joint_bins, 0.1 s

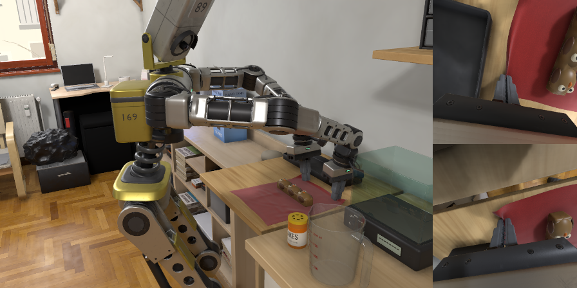R joints 89 15 -117 54 -63 65 -81, 554 -107 15, -6 16 -98, -92 -39 -1, 4. L joints 89 19 -112 81 -87 57 -6, 495 44 15, 8 -16 -98, -92 -38 -1, 2. Torso joints 390. Base. Camera 175 -1191 568, 1 95 -32, 100 -2 -4

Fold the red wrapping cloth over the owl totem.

128 129 128 129 128 128 129 12 128 128 128 128 129 128 128 0 128 128 128 128
